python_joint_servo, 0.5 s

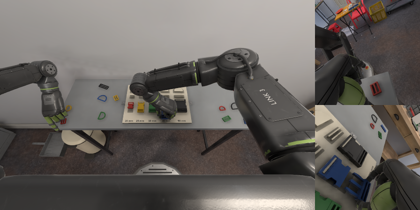R joints 84 2 -110 86 92 -108 172, 371 -42 33, -20 0 -98, 0 -100 0, 27, tips 15 17 124, 15 74 125, 7 45 63, -10 42 56, -22 42 51. L joints 86 61 -112 76 106 -102 -151, 358 460 38, -6 13 -99, 97 24 -3, 71, tips 15 12 123, 15 -105 124, 7 -43 74, -10 -40 66, -21 -39 60. Torso joints 413. Base. Head 0 57. Camera 93 3 568, 54 0 -84, 0 -100 0
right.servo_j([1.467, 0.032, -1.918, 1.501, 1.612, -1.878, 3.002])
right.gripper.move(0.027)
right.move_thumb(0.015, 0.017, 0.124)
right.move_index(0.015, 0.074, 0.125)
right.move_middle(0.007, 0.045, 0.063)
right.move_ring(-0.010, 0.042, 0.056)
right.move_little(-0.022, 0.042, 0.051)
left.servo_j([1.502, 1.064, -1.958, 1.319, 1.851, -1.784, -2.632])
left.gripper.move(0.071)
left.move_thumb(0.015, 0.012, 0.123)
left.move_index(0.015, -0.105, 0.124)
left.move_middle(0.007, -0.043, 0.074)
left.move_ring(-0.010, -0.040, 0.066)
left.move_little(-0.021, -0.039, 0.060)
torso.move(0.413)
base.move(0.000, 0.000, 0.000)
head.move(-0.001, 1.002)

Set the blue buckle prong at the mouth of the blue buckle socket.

right.servo_j([1.537, -0.009, -2.033, 1.484, 1.670, -1.770, 3.001])
right.gripper.move(0.012)
right.move_thumb(0.016, 0.036, 0.120)
right.move_index(0.017, 0.057, 0.121)
right.move_little(-0.021, 0.041, 0.052)
left.gripper.move(0.033)
left.move_thumb(0.016, -0.013, 0.111)
left.move_index(0.016, -0.074, 0.108)
left.move_little(-0.022, -0.039, 0.059)
